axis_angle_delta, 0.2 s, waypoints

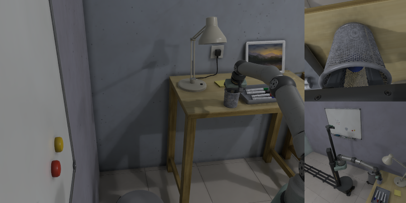R 625 -555 56, 28 -25 -93, 68 73 0, 31. Base. Camera -45 881 824, 59 -66 -47, -75 -67 1

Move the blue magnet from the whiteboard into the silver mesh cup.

position: 0.1 -0.2 -0.3; rotation: -0.78 -0.63 -0.04 0.9; gripper: 0.0
base: 0.0 0.0 0.0
